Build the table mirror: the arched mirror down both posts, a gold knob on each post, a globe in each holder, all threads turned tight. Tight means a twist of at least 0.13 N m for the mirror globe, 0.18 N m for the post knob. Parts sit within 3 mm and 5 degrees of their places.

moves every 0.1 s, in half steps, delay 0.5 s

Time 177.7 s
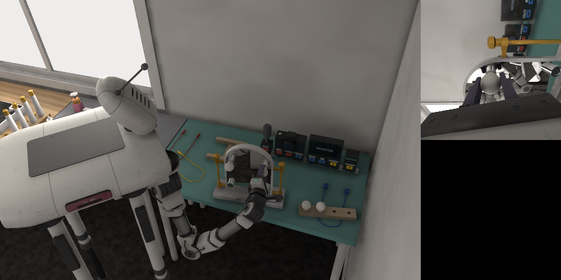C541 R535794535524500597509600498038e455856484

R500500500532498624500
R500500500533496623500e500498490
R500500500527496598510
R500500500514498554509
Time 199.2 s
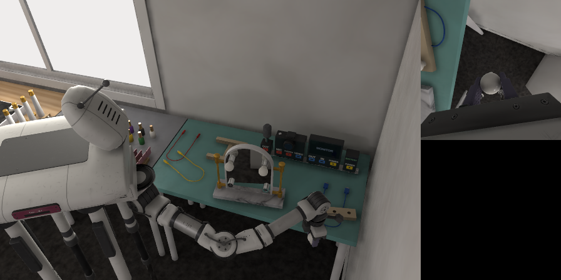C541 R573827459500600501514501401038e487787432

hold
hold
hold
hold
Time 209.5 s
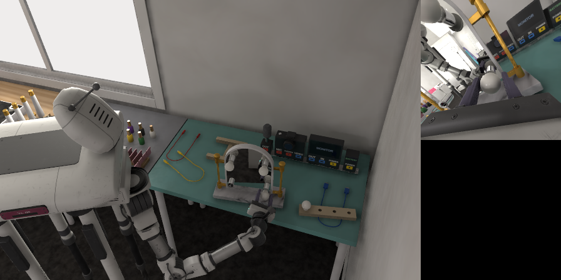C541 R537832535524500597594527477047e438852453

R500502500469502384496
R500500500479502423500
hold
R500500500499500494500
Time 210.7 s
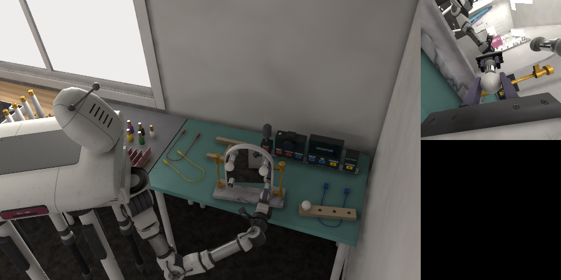C541 R537832535525499597517402495039e437853457

R502500501533498623500
R502500501533498623500e503496487
R502500501533498623500
R502500501533498623500
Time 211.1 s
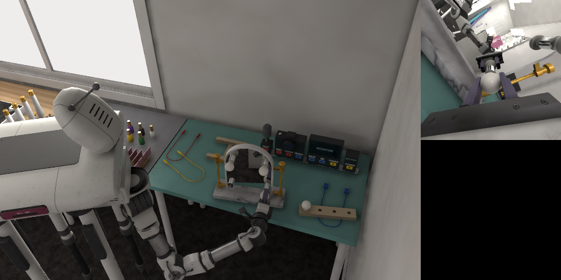C541 R537832535524499597536407490038e437853457

R502500501533498623500
R502500501533498623500
R502500501533498623500
R502500501533498623500e507490478
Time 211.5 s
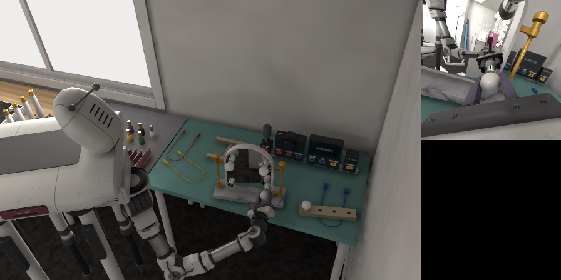C541 R537832535524499597592468477038e438853455

R502500501535498624500
R502500501535498624500
R503500500536498622500
R503500500535498621500
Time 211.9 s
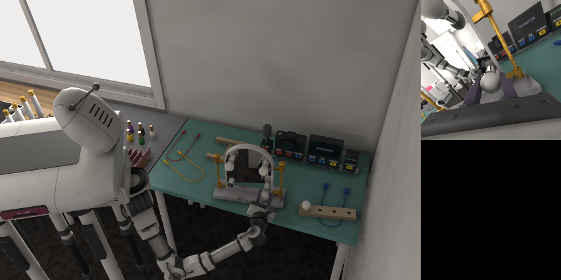C541 R537832535525500597588542478038e438852453

R503500500535498621500
R502500501533498623500
R502500501535498624500
R502500501533498623500
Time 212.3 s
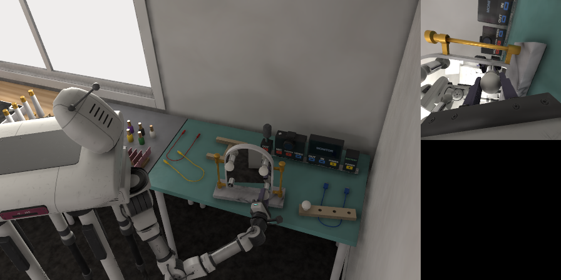C541 R537832535525500597525597494038e438850450

R502500501533498623500
R502500501533498623500
R502500501533496623500
R502500501533496623500
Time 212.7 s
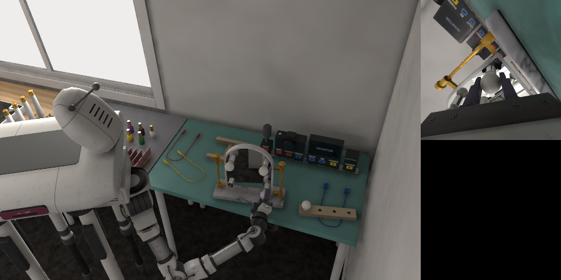C541 R537832535524500597436575516038e440848444

R502500501531496616510
R502500501521498577509e512482481
R502500501510498533500
hold
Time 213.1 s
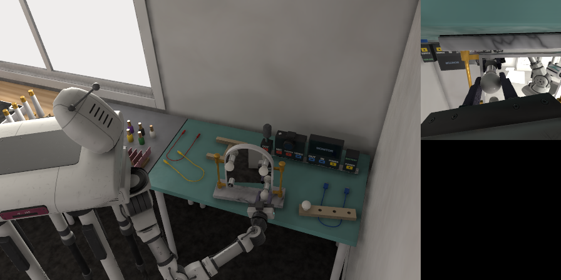C541 R537832535525499597404509525038e442845439

hold
hold
R498500499497500490500
R498500499487500452500
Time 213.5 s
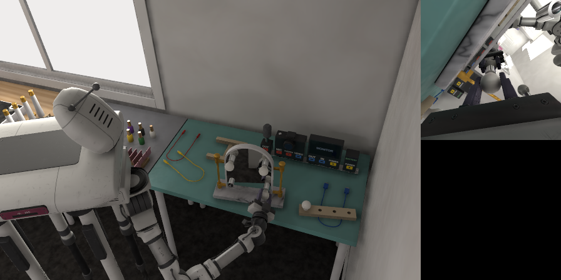C541 R538832535525500597424438519038e445839433

R500500500476502410500
R499500502469502384500
R500500500468502378500
R500500500467502377500
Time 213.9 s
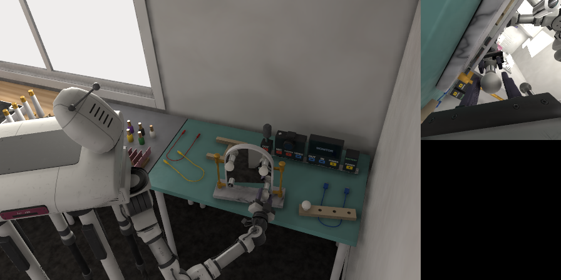C541 R538832535524499597426436518047e445840433

R500502500467504377500
R500500500467504377500
R501500498467502377500
R500500500467502377500
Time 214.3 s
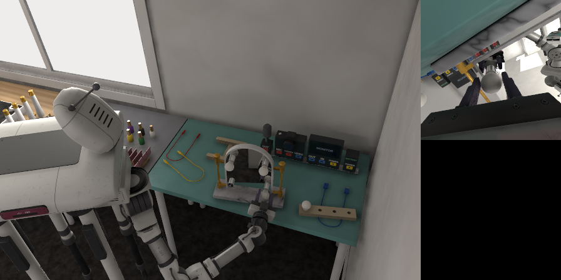C541 R538832535524499597403493524047e442844439

R500500500467502377500
R500500500468502378500
R500500500467502377500
R500502500467502377500
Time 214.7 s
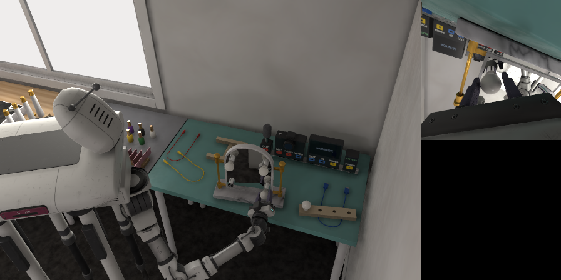C541 R538832535525499597426564519047e441847443

R500500500467502377500
R499500502467502377500
R500500500467502377500
R500500500467502377500
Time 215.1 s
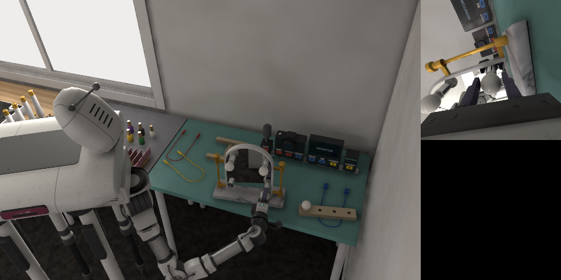C541 R538832535524499597510599498047e439850449

R500500500467502377500
R500500500467502377500
R500500500467502377500
R500500500467500377500
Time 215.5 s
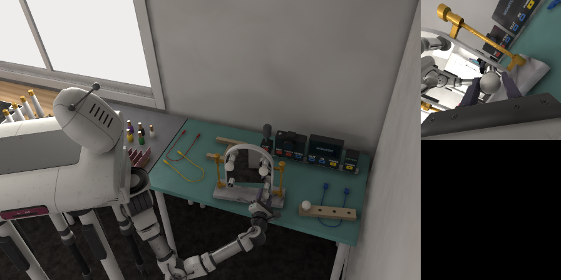C541 R538832535525500597580556480047e438851452

R500500500467500377500
R500500500467502377500
R500500500471502385496
R500500500481500424500
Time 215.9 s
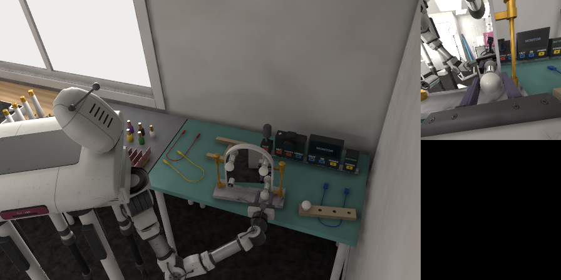C541 R538832535525500597595483476047e438852455

R500500500490500467500
R501500498498500493496
R500500500
R500502500502500501496
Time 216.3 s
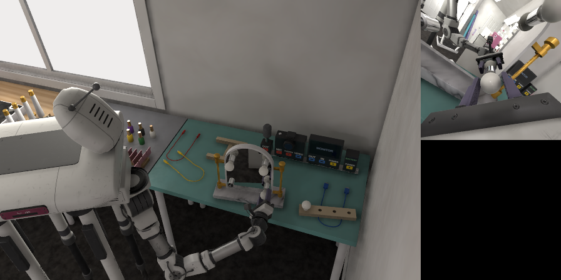C541 R538832535525499597539409489047e437853457

hold
R500502500499500502496
hold
hold
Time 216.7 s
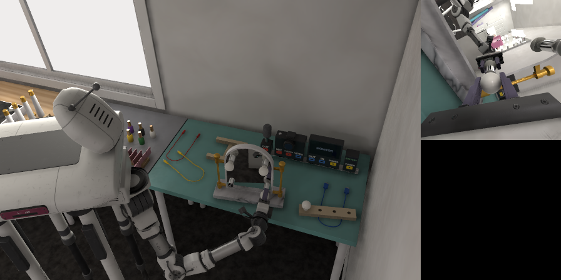C541 R538832535524499597516401495039e438853457

R500502500513500548500
R500502500526500594500
R500500500532498622500
R500500500533498623500
R500500500535498624500e504494485
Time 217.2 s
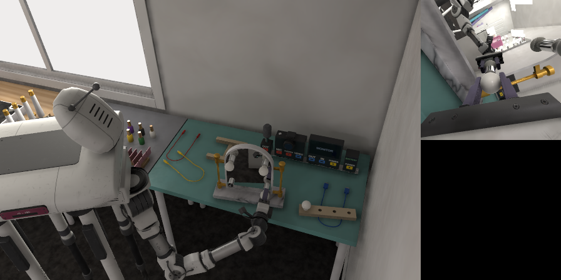C541 R538832535524499597517402495038e438853457

R500500500533498623500
R502500501533498623500
R502500501533496623500
R502500501533496623500
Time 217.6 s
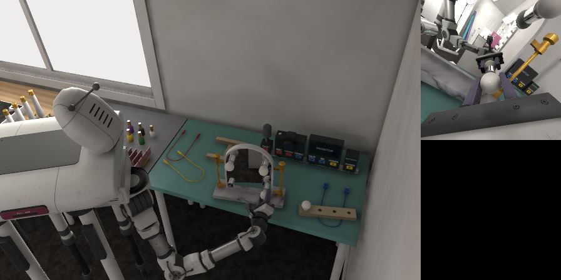C541 R538832535524499597570431482038e438853457

R502500501533498623500
R503500500533498623500
R503500500533498623500
R503500500533498623500
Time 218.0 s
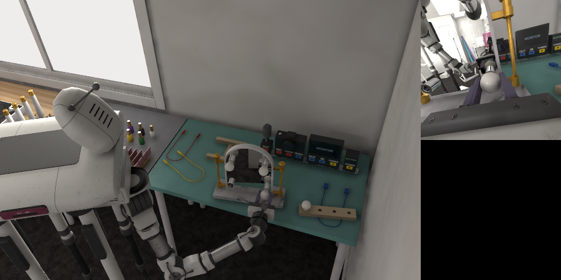C541 R538832535525499597595521476038e438852454

R503500500535498624500
R503500500535498624500
R503500500533498623500
R503500500533498623500
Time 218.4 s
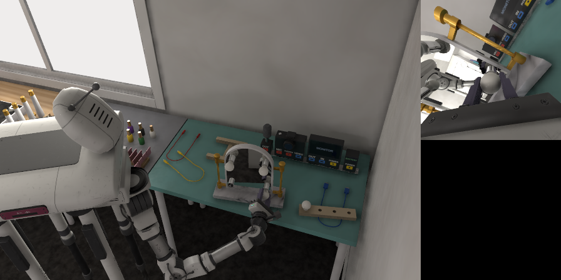C541 R537832536524500597545589489038e439851451

R503500500533498623500
R503500500533498623500
R503500500533498623500
R502500501533498623500
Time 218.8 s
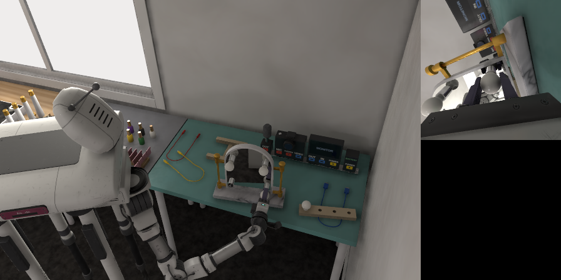C541 R537832536524500597463592510037e440849448

R502500501533498623500
R502500501533496623500
R502500501531496616510
R502500501521496577509
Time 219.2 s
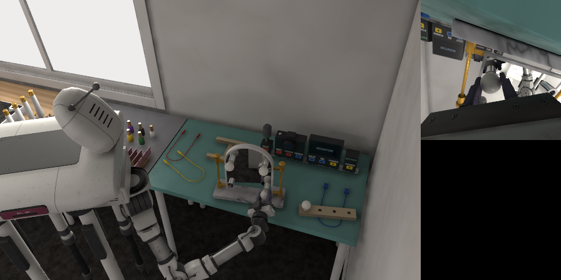C541 R538832536524499597408530524037e441846443

hold
hold
R498500499499500492500
R498500499489500453500
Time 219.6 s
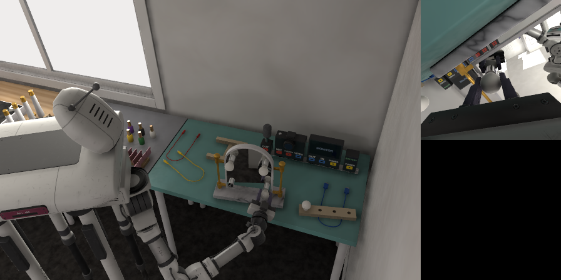C541 R538832536525499597413456522038e443843437

R500500500475502409500
R502500501467502383500
R500500500467502377500
R500500500467502377500
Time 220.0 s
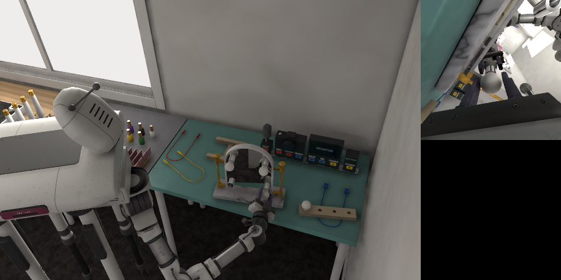C541 R538832536524499597425437518047e445840434

R500502500467502377500
R500500500467502377500
R500500500468502378500
R500500500468502378500
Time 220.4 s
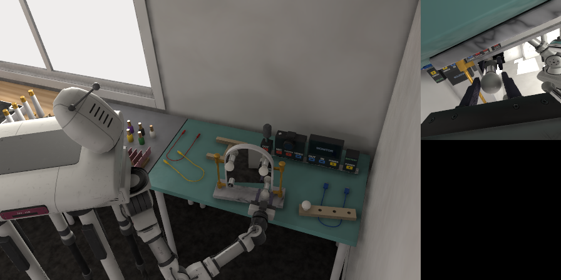C541 R538832536524499597403504524047e443844440

R500502500467502377500
R500500500467502377500
R500500500468502376500
R500500500468502376500
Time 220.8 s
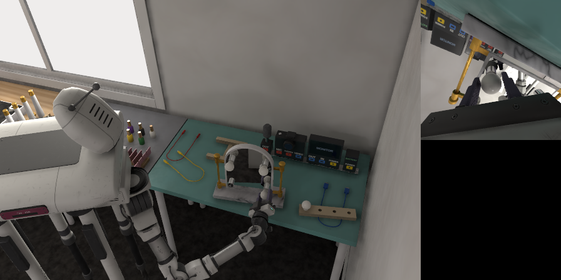C541 R538832536524499597441579515047e441848445

R500502500467502377500
R500500500468502378500
R500500500468502378500
R500500500467502377500
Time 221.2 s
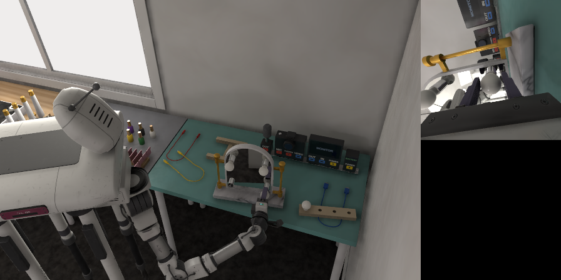C541 R538832536524500597510599498047e440849448

R500500500467502377500
R500500500467502377500
R500500500467502377500
R500500500467502377500
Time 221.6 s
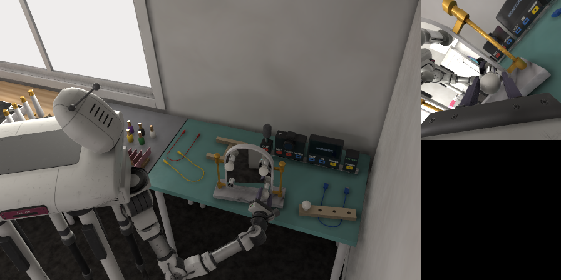C541 R538832536524499597580556480047e439851452

R500500500467502377500
R500500500467502377500
R500500500469500384496
R500500500481500424500
